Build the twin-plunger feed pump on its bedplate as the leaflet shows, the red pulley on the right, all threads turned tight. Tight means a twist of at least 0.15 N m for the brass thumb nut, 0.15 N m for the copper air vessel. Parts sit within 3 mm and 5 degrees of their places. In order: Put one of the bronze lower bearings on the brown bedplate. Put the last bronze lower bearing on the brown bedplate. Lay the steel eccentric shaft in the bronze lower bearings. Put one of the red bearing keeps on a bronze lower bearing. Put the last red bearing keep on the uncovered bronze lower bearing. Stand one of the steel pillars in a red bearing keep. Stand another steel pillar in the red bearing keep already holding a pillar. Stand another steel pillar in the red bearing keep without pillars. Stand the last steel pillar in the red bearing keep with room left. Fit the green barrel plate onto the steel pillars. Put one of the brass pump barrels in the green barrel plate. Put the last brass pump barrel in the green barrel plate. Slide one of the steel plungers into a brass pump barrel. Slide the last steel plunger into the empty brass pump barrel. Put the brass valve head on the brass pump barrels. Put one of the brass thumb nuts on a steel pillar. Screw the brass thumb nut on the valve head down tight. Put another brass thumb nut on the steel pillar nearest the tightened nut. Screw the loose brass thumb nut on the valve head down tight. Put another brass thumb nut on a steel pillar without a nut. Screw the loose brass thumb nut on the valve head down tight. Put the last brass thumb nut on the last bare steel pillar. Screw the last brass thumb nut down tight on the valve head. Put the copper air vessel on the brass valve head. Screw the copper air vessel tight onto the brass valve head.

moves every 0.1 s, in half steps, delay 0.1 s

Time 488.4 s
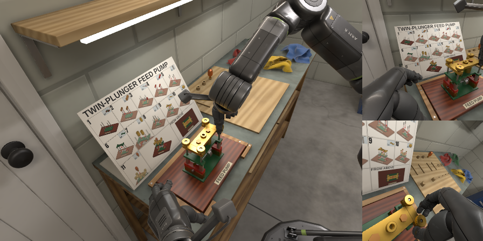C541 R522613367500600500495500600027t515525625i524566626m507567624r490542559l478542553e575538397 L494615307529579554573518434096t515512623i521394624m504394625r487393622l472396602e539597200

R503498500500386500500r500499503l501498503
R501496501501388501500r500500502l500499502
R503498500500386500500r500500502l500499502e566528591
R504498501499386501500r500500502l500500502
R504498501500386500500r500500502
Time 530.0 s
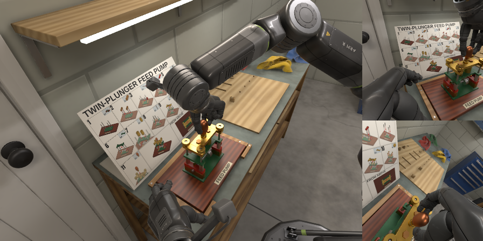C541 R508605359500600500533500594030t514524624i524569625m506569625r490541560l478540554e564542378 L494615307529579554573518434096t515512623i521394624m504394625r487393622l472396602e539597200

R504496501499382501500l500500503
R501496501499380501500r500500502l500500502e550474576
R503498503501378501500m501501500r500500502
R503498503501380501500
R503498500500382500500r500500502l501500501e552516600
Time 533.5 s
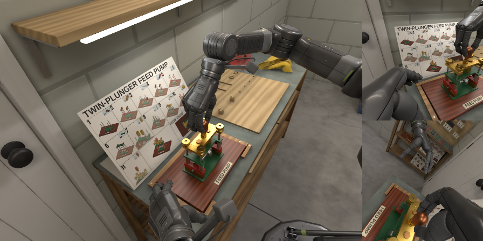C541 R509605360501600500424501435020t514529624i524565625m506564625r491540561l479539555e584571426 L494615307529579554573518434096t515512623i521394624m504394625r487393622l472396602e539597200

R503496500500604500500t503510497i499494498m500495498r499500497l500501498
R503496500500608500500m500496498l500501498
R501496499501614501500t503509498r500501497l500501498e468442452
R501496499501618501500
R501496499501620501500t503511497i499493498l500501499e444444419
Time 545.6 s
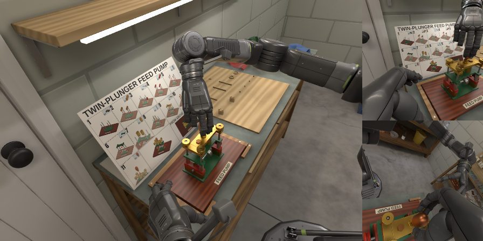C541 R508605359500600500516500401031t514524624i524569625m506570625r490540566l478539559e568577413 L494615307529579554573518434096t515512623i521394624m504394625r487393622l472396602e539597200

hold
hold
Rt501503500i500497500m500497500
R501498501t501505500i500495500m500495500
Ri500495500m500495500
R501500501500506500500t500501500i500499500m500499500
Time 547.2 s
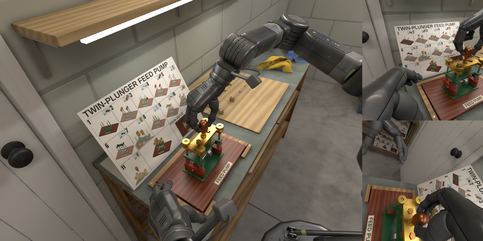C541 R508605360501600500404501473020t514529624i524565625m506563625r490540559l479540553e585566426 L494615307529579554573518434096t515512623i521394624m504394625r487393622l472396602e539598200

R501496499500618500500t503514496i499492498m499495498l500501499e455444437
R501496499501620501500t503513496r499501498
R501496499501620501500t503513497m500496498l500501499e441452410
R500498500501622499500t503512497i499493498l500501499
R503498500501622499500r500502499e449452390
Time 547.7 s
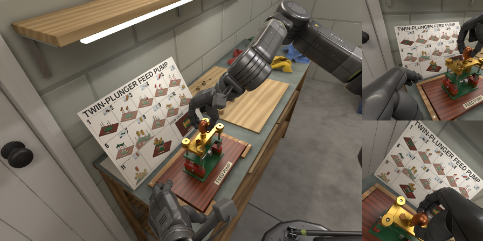C541 R508605360500600499429500571020t514528624i524564625m506563625r490542556l478541551e572552407 L494615307529579554573518434096t515512623i521394624m504394625r487393622l472396602e539597200

R503498500501624499500t504512497m500497499e458450386
R503496500501622499500e468454387
R501498501501620499500e467480397
R501498501501622499500e468496402
R501498501500622500500e465516419
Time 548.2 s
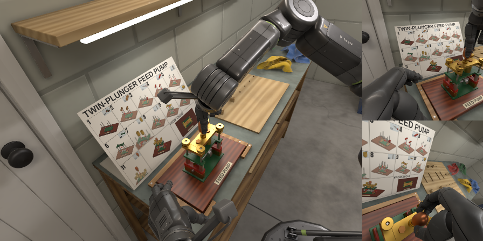C541 R508605359499600500512500599020t514528624i524564625m506563625r490543556l478542551e566545387 L494615306529579554573518434096t515512623i521394624m504394625r487393622l472396602e539597200

R503498503499602499500e473518437
R503498503499560499500
hold
Rt506512498i499494499
hold
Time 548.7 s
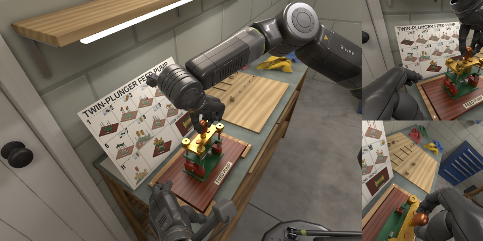C541 R508605359499600501563500578020t514528624i524564625m506563625r490543556l478542551e561546375 L494615307529579554573518434096t515512623i521394624m504394625r487393622l472396602e539597200

Rt505510498i499496499
Rt501504499i500499499m500499500
R501498501t499500499i500501499m500501500
Rt499499500i500501500m500502500
Rt500499500i500502500m500502500
Rt500498500i500503501m500502500
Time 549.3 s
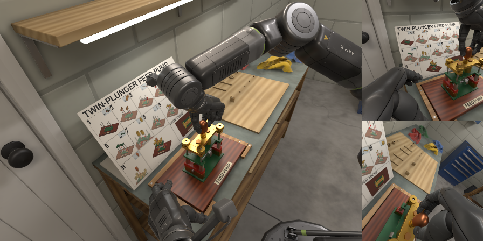C541 R508605360500600501563500578024t513526624i524565625m506565625r490543556l478542551e561547374 L494615307529579554573518434096t515512623i521394624m504394625r487393622l472396602e539597200

Rt501498500i500503500m500503500
hold
Ri500502500m500503500r500499502l501498502
Rt501500500r500498506l500498505
R504498501500496500500r500498504l500499504
R504498501500462500500r500498506l500499503
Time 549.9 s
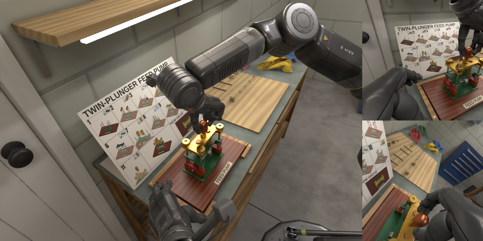C541 R508605359500600500563500578030t514524625i524569625m506569625r490542560l478540554e561547374 L494615307529579554573518434096t515512623i521394624m504394625r487393622l472396602e539597200

R503498503500418500500r500499505l500500502e528464526
R503496503500390500500
R504496501500380500500l501500502
R503496500500380500500r500500501e550468570
R501498501499380501500l500500502
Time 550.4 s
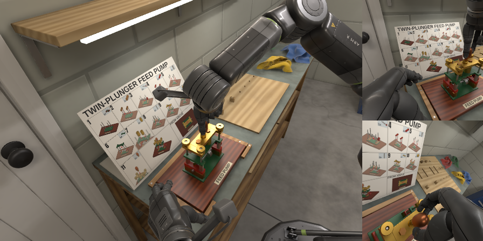C541 R509605359500600500495500600030t515524624i524569625m506569625r490540565l479539557e570538386 L494615306529579554573518434096t515512623i521394624m504394625r487393622l472396602e539597200

R501498501499380501500l500500502
R503498503500380500500e554508598
R503496503500380500500
R503496503500382500500e555534600
R501498501499382501500
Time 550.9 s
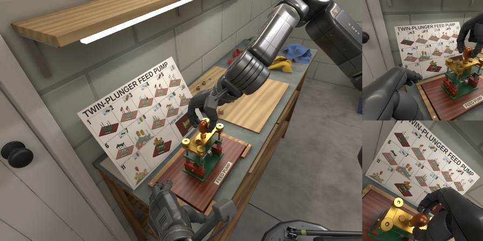C541 R508605359501600500413500549030t515524624i524569625m506569625r490540566l479539559e582541408 L494615307529579554573518434096t515512623i521394624m504394625r487393622l472396602e539597200

R501498501499386501500
R500498503497392500500
R502500504497398500500e515566552
R500500503497402500500e495580538
R501498501500402500500e473606527 Le500500500
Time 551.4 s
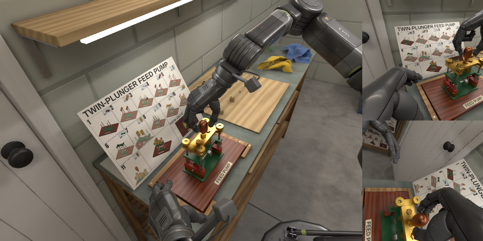C541 R508605359500600501405500469030t515524624i524569625m506569625r490540566l479539560e588553422 L494615307529579554573518434096t515512623i521394624m504394625r487393622l472396602e539597200

R500498503500398500500e454624512
R502502504499390499500e441608487
R501502501499384499500
R503500497500380500500
R503498497500386500500
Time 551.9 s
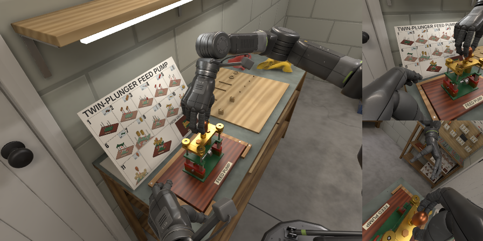C541 R508605360500600500462500407030t515524625i524569625m506569625r490540566l479539560e578576423 L494615307529579554573518434096t515512623i521394624m504394625r487393622l472396602e539597200

R504498498500422500500
R503498500500464500500
hold
hold
hold
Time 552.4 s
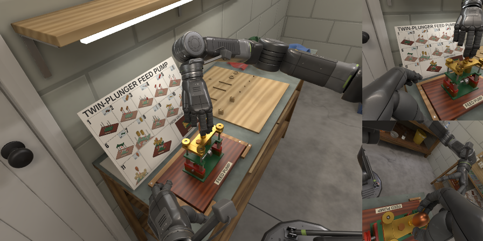C541 R508605360500600500516500401030t515524625i524569625m506569625r490540566l479539560e568578413 L494615307529579554573518434096t515512623i521394624m504394625r487393622l472396602e539597200

R503498500t500506500i500495500m500496500
hold
Ri500495500m500496500
R503498500500508500500t501504499i499499500m500499500
R501498501500546500500t501510497i499496498m500497498r500500498l500500498e530492533
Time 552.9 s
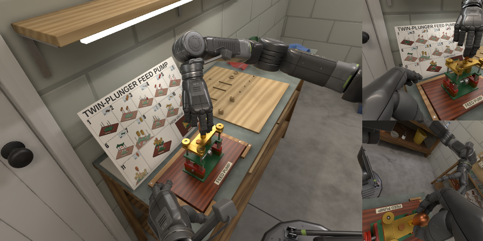C541 R508605359500600500515500401023t515527625i524565626m506566625r490540566l479539560e568578413 L494615307529579554573518434096t515512623i521394624m504394625r487393622l472396602e539597200

R501498501500590500500t502516495i499493497m500494497r500500497l501500497
R503496503500616500500m500495498
R504496501499620501500t502515496i499492498r500500497l501501497e569460552
R503496500499616501500m500495498r500500497
R503496500499610501500l500500498
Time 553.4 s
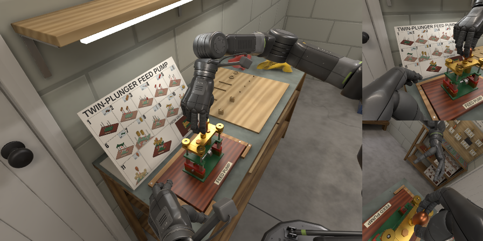C541 R508605360501600501450501413020t514530624i524565625m506565624r490540563l479539556e580574424 L494615307529579554573518434096t515512623i521394624m504394625r487393622l472396602e539597200

R501496499499608501500t503514496r500500497l500500498e521444501
R501496499499606501500
R501496499500606500500r500501497l500501498
R501496499500614500500e467442448
R501496499500622500500
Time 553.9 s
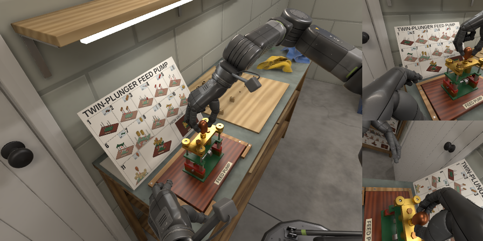C541 R509605360500600500401500484020t514530624i524565625m506565624r490540558l479540553e585561424 L494615307529579554573518434096t515512623i521394624m504394625r487393622l472396602e539597200

R500496500500628500500t504514496i498492498r499501499l500501499e445442415
R500496500500618500500e445448406
R501496501503578500500
R501496501503536500500r500501499
hold
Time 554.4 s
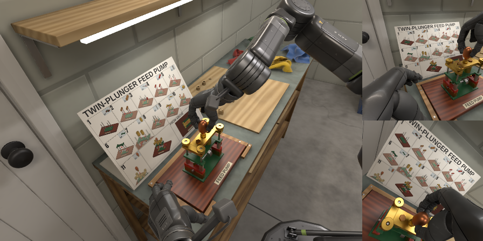C541 R508605359499600500428499570019t512530624i524564625m506565624r490542557l478542552e574549406 L494615306529579554573518434096t515512623i521394624m504394625r487393622l472396602e539597200

Rt508514496m499495499r500501499l500500499
Rt507513496i499494498
Rt503506498i499497499m500498499
R500498500t499500500i499500500m501501500l500500501
Rt499499500i500501500m501502500
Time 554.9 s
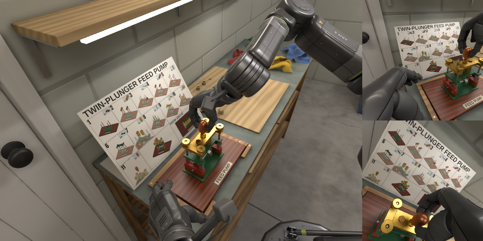C541 R508605359500600501429499571020t512529624i524564625m506564624r490543556l478542551e573549405 L494615307529579554573518434096t515512623i521394624m504394625r487393622l472396602e539597200

Rt500499500i500502500m500503500
R503498500499476499500t501499500i500503500m500503500
R503498500499438499500t501499500i500503500e532512548
R503498503500406500500t501499500m501500500
R504496504499394501500t500499500m500499500
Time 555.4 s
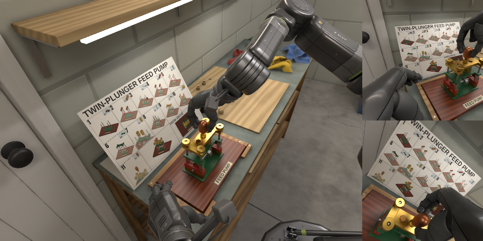C541 R508605359501600500414500552027t512526624i524568625m507568624r490543556l478542552e578551412 L494615306529579554573518434096t515512623i521394624m504394625r487393622l472396602e539597200

R506498503499392501500
R504498501499394501500t500499500r500499501e541548559
R503500500500394500500t502499500i500501500m500501500r500500503l501498503
R503498500500396500500m500502501r500499503l501499503
R503498500499396501500t502499500r500498507l501498505
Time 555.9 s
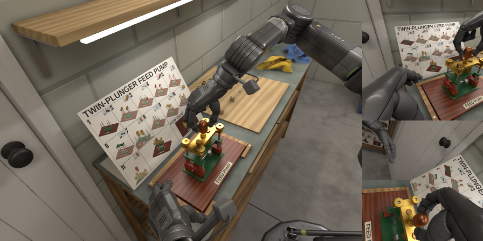C541 R508605359500600501403501476028t512525624i524568625m507567624r490542557l478541552e585560424 L494615307529579554573518434096t515512623i521394624m504394625r487393622l472396602e539597200

R503498503497398500500t502499500l500500503
R503498503497414500500r500500504l500500503
R503498500499450501500r500500502
Rr500500502l501500502
hold
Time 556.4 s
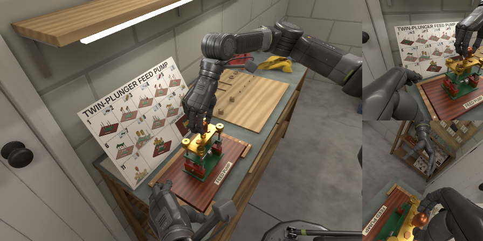C541 R508605359500600500444500417030t515524624i524569625m507569625r490540565l478540558e582571425 L494615307529579554573518434096t515512623i521394624m504394625r487393622l472396602e539597200

R504498501500500500500
Rl500499501
hold
hold
R500498500
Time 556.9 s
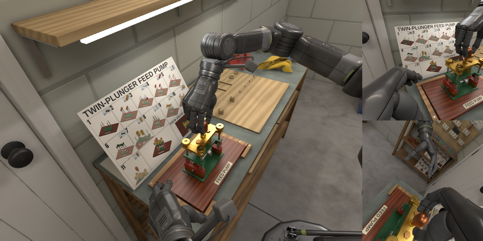C541 R509605359500600500444500417030t515524624i524569625m507569625r490540566l478539560e582571425 L494615307529579554573518434096t515512623i521394624m504394625r487393622l472396602e539597200

hold
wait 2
Rt500501500i500499500m500498500
Rt500504500i500496500m500495500
hold
Rt500504500i500496500m500495500
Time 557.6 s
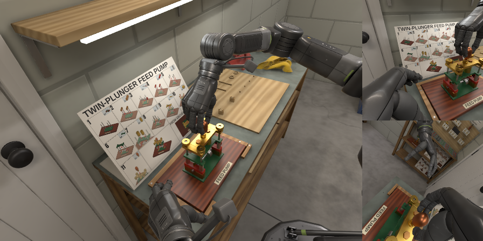C541 R508605359500600500444500417025t515526624i524567625m507566625r490540566l478539560e582571425 L494615307529579554573518434096t515512623i521394624m504394625r487393622l472396602e539597200

Rt500503500i500496500m499500500
Rt500499500i500496500
Rt500499500i499500500m500498499
Rt501510498i499496499m500493498r500500499l501500499
Rt502520494i498491497m500489496r500500497l501500497
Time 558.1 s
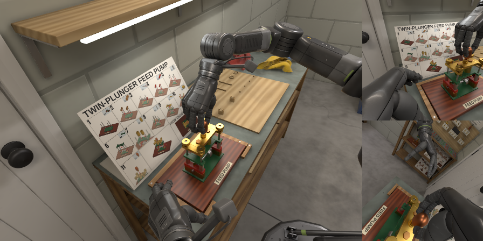C541 R508605359500600500444500417023t515526624i524564625m506565626r490540566l478539560e582571425 L494615307529579554573518434096t515512623i521394624m504394625r487393622l472396602e539597200

Rt502521494i499490497m500489496
R501498501500504500500i499490497m500489496r500500497l501500497e503490500
R501498501500534500500r500500497l501501497e516468504
R503498500500570500500
R504498501500594500500t503521493m499488495r500500497l500500498
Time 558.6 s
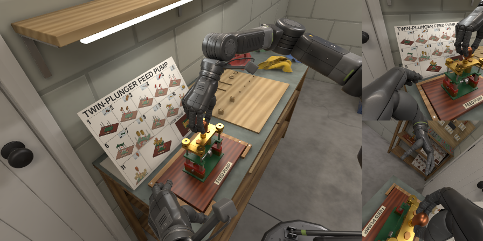C541 R508605359500600500428500431019t513529624i524562625m507564626r490540561l479540555e584566426 L494615307529579554573518434096t515512623i521394624m504394625r487393622l472396602e539597200

R503498500500600500500t506524491i497489496m499486494r500501497l500500498
R501498501500598500500t508527490i497488496m499484493l500500498e500442476
R500498500499570501500t511528489m499483492r500501498l500501498
R500498503t513528490r500501498
Rt515528489m498482492l500501499
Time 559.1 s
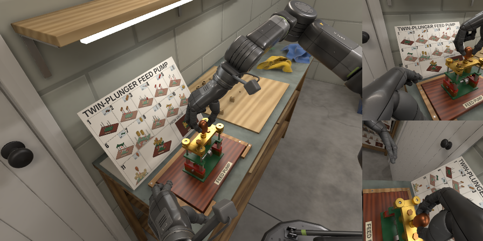C541 R508605359500600500401500485018t507530623i524560625m508565626r490541557l479540552e586556422 L494615306529579554573518434096t515512623i521394624m504394625r487393622l472396602e539597200

R502498504500502500500
Rt516529489r499501499l500501499
hold
Rt510516496i498494498m499490496r500501500
R502498504t501502500i500499500m500499500r501499500l500499501
Rt500499500i500501500m500501500
Rt500499500i500502500m500501500
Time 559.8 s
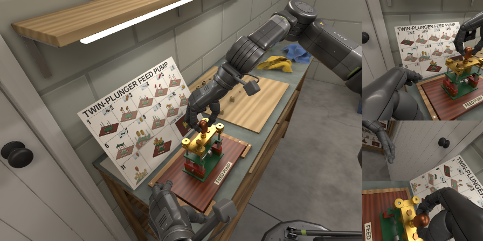C541 R508605359499600500401499486020t508528624i525561625m507566626r491542556l478541551e586556422 L494615307529579554573518434096t515512623i521394624m504394625r487393622l472396602e539597200

R503498503500484500500t500499500i500502500m500502500
R503498503500448500500t500498500i500502500m500503500
R501498501500418500500t503496500i499506500m500504500r500499502l501500502
R501498501500402500500t505497500m499502499r499499506l501499504e488574519
R503498500500396500500t505498501r499500505l500499503e466594504
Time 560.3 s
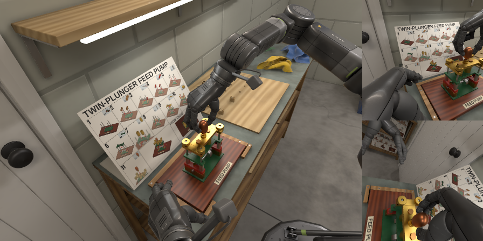C541 R508605359500600501409500459027t508525624i525566625m507569626r491541557l478540552e586561425 L494615307529579554573518434096t515512623i521394624m504394625r487393622l472396602e539597200

R503498500497414500500t504500501r500500503l500499505e462588495
R503500500497452500500r500500502
R503498500500484500500r500500502l501500503
Rr500500502
Rr500500502l500500501
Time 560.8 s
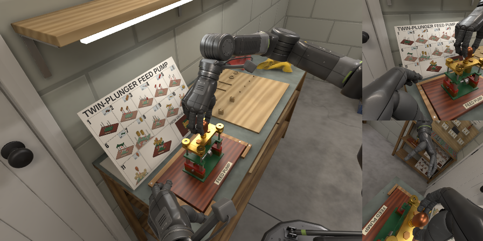C541 R508605359500600500444500417030t514524625i524570625m506570625r490540563l478539558e581576425 L494615307529579554573518434096t515512623i521394624m504394625r487393622l472396602e539597200

Rr500500502l500500501
Rr500500502
R503498500
Rt501500500
hold
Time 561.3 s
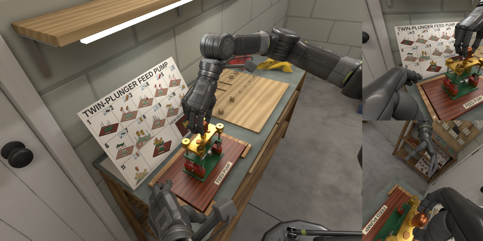C541 R509605359500600500444500417030t514524625i524570625m506570625r490540566l479539560e581575425 L494615307529579554573518434096t515512623i521394624m504394625r487393622l472396602e539597200

hold
Rt500504499i500497500m500498500
Rt500507499i500495500m500495500
Rt500506500i500495500
Rt500499500i500495500m500495500
Ri500495500m499500500
